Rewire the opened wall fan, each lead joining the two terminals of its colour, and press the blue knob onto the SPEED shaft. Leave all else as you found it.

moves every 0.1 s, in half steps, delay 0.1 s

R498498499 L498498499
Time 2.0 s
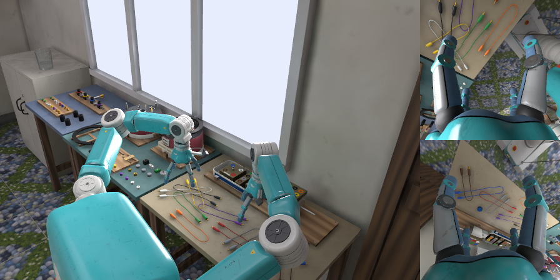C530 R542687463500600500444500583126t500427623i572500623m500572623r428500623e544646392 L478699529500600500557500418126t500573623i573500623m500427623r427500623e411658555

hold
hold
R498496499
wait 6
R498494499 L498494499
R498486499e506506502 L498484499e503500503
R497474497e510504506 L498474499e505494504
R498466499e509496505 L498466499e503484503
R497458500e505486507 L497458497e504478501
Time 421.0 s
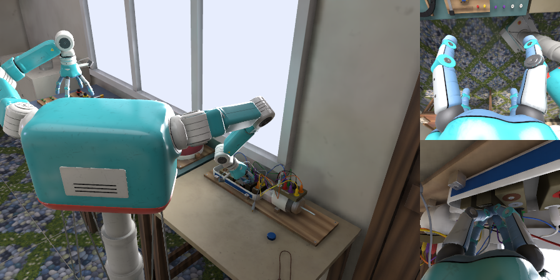C530 R550742576561578515535456583001t500499619i506500622m500514620r487500620e548639545 L361641592500600500600500495126t500573623i573500623m500427623r427500623e304619561

Rt500483504i512500501m500505503r494500503
Rm500506503r493500503
Rt500492503i508500502r494500502
Rt500492504i508500503m500502501
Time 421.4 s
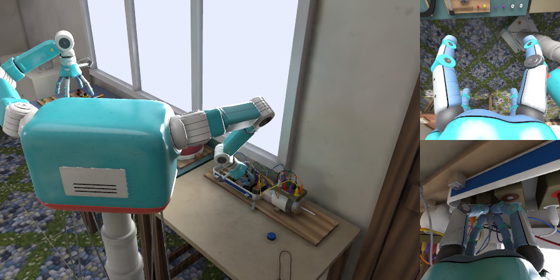C530 R550742576561578516535456583018t500487620i513500621m500519623r482500623e548639545 L361641592500600500600500495126t500573623i573500623m500427623r427500623e304619561

Rt500491504i508500503m500499500r499500500
R498502496t500490504i509500503r502500499
R490490494t500489504i509500503
R479474490t500488504i509500503
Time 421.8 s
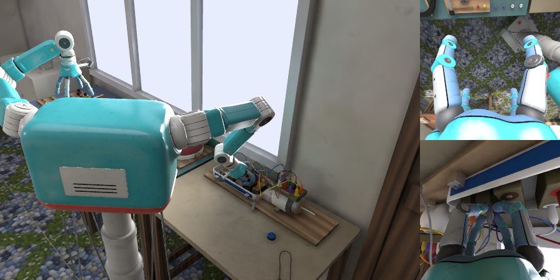C530 R549741576561578516535456583021t500484622i519500623m500519623r481500623e548638545 L361641592500600500600500495126t500573623i573500623m500427623r427500623e304619561

R468448488t500490503i502500501
R459430489t500501500i498500500
R471438491t500505499i496500499
R487456494t500506498
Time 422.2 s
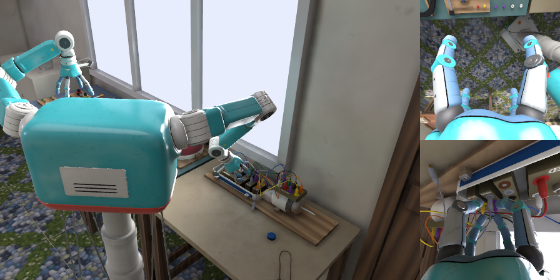C530 R542729574561578516535456583027t500478625i521500624m500518623r481500623e549631544 L361641592500600500600500495126t500573623i573500623m500427623r427500623e304619561

R497476497
hold
hold
hold
R500498497
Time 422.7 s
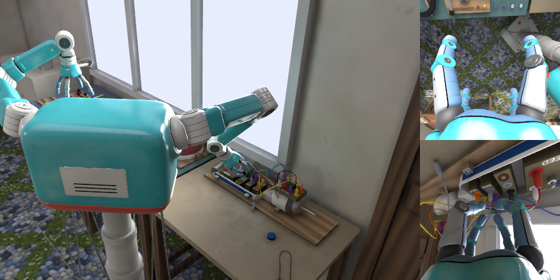C530 R542727574561578515535456583024t500481623i519500623m500518623r481500623e550629544 L361641592500600500600500495126t500573623i573500623m500427623r427500623e304619561

R499502492500504503500
R496508480499510507500
R493514468495516512500
R490520457494524516500
R485524444493532523500e510508485
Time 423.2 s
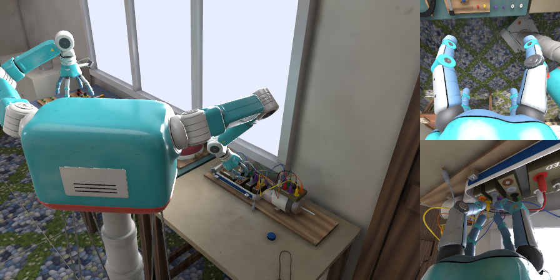C530 R541729569557582509545460580024t500481623i519500623m500518623r481500623e552630542 L361641592500600500600500495126t500573623i573500623m500427623r427500623e304619561

R477528432492540528500
R469528426491550529500
R460526418489558531500
R451518416488566532500
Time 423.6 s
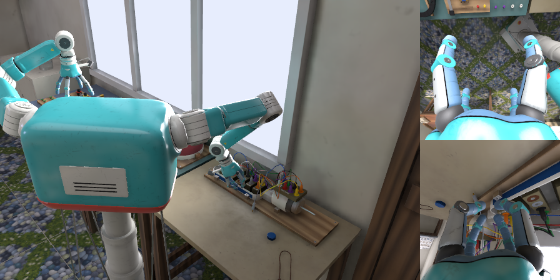C530 R535736554539591488575477562024t500481623i519500623m500518623r481500623e555632536 L361641592500600500600500495126t500573623i573500623m500427623r427500623e303619561

R443512416487574534500
R438506422485580532500
R431496430482588532500
R428486443481596531500
